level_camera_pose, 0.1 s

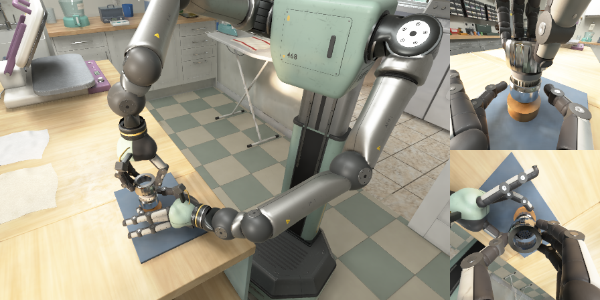R -204 488 533, 0 100 1, -100 0 6, 54, tips 0 -36 145, 23 27 147, 0 35 147, -23 26 147. L -197 561 529, -90 11 41, 42 1 91, 63, tips 0 42 145, 23 -103 129, 0 -38 147, -23 -102 129. Base. Camera 619, 1 59 81, 100 -1 0
R449622383500600501400500506054t500500500i500500500m500500500r500500500 L451640382410511541542501591063t500500500i500500500m500500500r500500500 B500500500

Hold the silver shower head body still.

R449623383500600501400500506039t500519496i500488497m500490499r500490498 L451640382410511541542501591053t500493499i500501501m500509499r500501501
